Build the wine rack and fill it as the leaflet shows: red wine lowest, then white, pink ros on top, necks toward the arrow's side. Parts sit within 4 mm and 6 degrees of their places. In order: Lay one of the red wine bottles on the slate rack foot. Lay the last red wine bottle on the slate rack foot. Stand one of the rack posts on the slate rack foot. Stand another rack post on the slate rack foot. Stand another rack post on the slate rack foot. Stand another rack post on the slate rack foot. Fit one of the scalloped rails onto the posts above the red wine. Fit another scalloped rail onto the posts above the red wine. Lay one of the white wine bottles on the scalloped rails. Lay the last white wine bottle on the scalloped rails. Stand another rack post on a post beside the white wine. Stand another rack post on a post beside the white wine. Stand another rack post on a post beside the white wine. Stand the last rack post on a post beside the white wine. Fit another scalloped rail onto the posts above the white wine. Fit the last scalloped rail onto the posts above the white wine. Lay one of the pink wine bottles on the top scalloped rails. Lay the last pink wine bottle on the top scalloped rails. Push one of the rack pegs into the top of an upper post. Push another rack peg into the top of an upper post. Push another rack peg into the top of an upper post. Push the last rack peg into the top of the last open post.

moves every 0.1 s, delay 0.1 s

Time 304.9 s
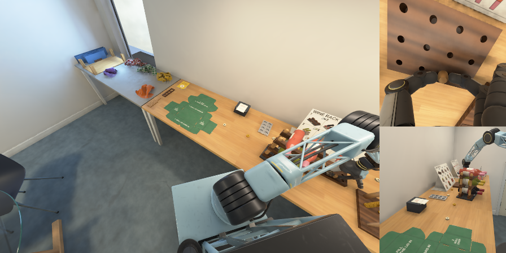C551 R745725318501600500593499463021t500477659i530622659m500521661r470625657e649590314

Rt500509493i500497502m500480488r500495504
Rt500514491i500493505m500475484r500493506
Rt500512493i500492506m500479488r500492506
Rt500514494i500495504m500478489r500492506
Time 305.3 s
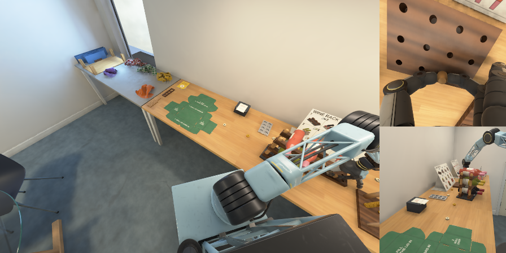C551 R745725318501600500593499463017t500478656i530614666m500518659r470620661e649590314

Rt500513494i500498501m500479489r500492506
Rt500512495i500499500m500480490r500492505
R500498500t500510495m500482490r500492505
R500491500t500509496i500495503m500483491r500492505
